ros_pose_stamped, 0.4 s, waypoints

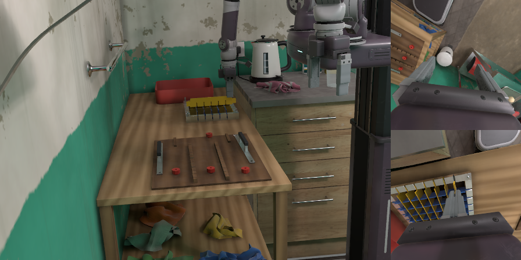R 312 -462 102, 0 1 -100, 0 100 1, 2. L 186 432 318, 0 0 -100, -35 94 0, 94. Base. Camera 560 1507 571, -4 -95 -30, -100 6 -6
right_pose: {position: {x: 0.3125, y: -0.4618, z: 0.1020}, orientation: {x: 0.001, y: -1.000, z: -0.004, w: 0.000}}
right_gripper: {position: 0.0019}
left_pose: {position: {x: 0.1857, y: 0.4323, z: 0.3180}, orientation: {x: 0.178, y: -0.984, z: 0.001, w: 0.002}}
left_gripper: {position: 0.0940}
base: {forward: 0.0000, left: 0.0000, turn_left: 0.000}

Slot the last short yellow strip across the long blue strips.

right_pose: {position: {x: 0.3130, y: -0.4652, z: 0.0899}, orientation: {x: 0.002, y: -1.000, z: 0.001, w: -0.001}}
right_gripper: {position: 0.0000}
left_pose: {position: {x: 0.1863, y: 0.4328, z: 0.3177}, orientation: {x: 0.178, y: -0.984, z: 0.002, w: 0.003}}
